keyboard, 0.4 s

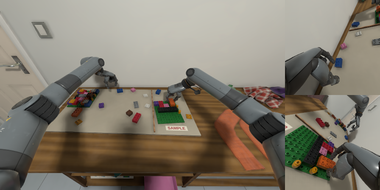R 201 451 534, -2 99 13, -99 -4 15, 15, tips 17 24 124, 25 67 125, 6 45 63, -13 42 57. L -234 405 646, -1 100 0, -63 0 -78, 26, tips 16 -17 124, 26 -76 124, 6 -44 75, -13 -40 66. Base. Head 3 38. Camera 506, 0 61 79, 100 0 0

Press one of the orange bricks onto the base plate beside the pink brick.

R> a2 r11 s2 e1 x15 L> d47 f5 w15 i7 q1 j3 x1
